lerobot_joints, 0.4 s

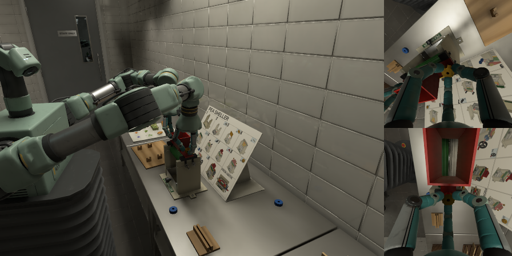R joints 113 2 -107 67 -87 96 -136, 540 58 204, -3 12 -99, 97 -24 -6, 20, tips 0 -18 146, 16 9 147, -15 9 147. L joints 110 45 -96 101 -106 105 126, 499 209 203, 4 -14 -99, -22 96 -15, 20, tips 0 17 146, 15 -9 146, -16 -9 146. Torso joints 391. Base. Camera 428 -771 618, 14 92 -37, 99 -16 -2
{"right_j1.pos": 113.0, "right_j2.pos": 2.0, "right_j3.pos": -107.0, "right_j4.pos": 67.0, "right_j5.pos": -86.5, "right_j6.pos": 95.9, "right_j7.pos": -135.6, "right_grip.pos": 14, "right_thumb_x.pos": 0.0, "right_thumb_y.pos": -17.8, "right_thumb_z.pos": 145.8, "right_index_x.pos": 15.6, "right_index_y.pos": 9.1, "right_index_z.pos": 146.5, "right_middle_x.pos": -14.9, "right_middle_y.pos": 9.0, "right_middle_z.pos": 146.8, "left_j1.pos": 110.0, "left_j2.pos": 44.9, "left_j3.pos": -96.4, "left_j4.pos": 100.9, "left_j5.pos": -105.5, "left_j6.pos": 105.1, "left_j7.pos": 125.8, "left_grip.pos": 14, "left_thumb_x.pos": 0.0, "left_thumb_y.pos": 16.9, "left_thumb_z.pos": 146.0, "left_index_x.pos": 15.1, "left_index_y.pos": -8.9, "left_index_z.pos": 146.0, "left_middle_x.pos": -16.5, "left_middle_y.pos": -9.0, "left_middle_z.pos": 146.0, "t1.pos": 391.1, "forward.pos": 0.0, "left.pos": 0.0, "turn_left.pos": 0.0}

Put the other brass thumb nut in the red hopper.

{"right_j1.pos": 112.5, "right_j2.pos": 2.2, "right_j3.pos": -107.1, "right_j4.pos": 67.4, "right_j5.pos": -86.7, "right_j6.pos": 95.2, "right_j7.pos": -135.1, "right_grip.pos": 3, "right_thumb_x.pos": 1.0, "right_thumb_y.pos": -8.1, "right_thumb_z.pos": 141.1, "right_index_x.pos": 1.0, "right_index_y.pos": 1.1, "right_index_z.pos": 138.9, "right_middle_x.pos": -1.0, "right_middle_y.pos": 2.4, "right_middle_z.pos": 139.7, "left_j1.pos": 109.2, "left_j2.pos": 45.1, "left_j3.pos": -96.3, "left_j4.pos": 101.5, "left_j5.pos": -105.8, "left_j6.pos": 104.4, "left_j7.pos": 126.5, "left_grip.pos": 3, "left_thumb_x.pos": 0.0, "left_thumb_y.pos": 8.1, "left_thumb_z.pos": 141.8, "left_index_x.pos": 3.2, "left_index_y.pos": -3.1, "left_index_z.pos": 140.3, "left_middle_x.pos": -3.5, "left_middle_y.pos": -1.1, "left_middle_z.pos": 139.0, "t1.pos": 391.1, "forward.pos": 0.0, "left.pos": 0.0, "turn_left.pos": 0.0}
